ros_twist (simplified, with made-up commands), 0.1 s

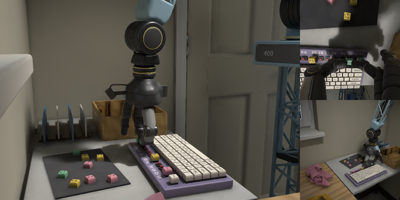R 626 -109 42, -1 -7 -100, -26 -96 7, 10, tips 0 -19 158, 30 97 176, 0 14 161, -30 94 176. Base. Camera 1053 587 306, -54 -82 -18, -84 54 0

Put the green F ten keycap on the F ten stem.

twist: {linear: {x: 0.002, y: 0.001, z: -0.014}, angular: {x: 0.00, y: 0.00, z: 0.00}}
gripper: {position: 0.000}
thumb: {thumb_x: 0.000, thumb_y: 0.000, thumb_z: 0.000}
index: {index_x: 0.000, index_y: 0.000, index_z: 0.000}
middle: {middle_x: 0.000, middle_y: 0.000, middle_z: 0.000}
ring: {ring_x: 0.000, ring_y: 0.000, ring_z: 0.000}
cmd_vel: {linear: {x: 0.000, y: 0.000}, angular: {z: 0.00}}
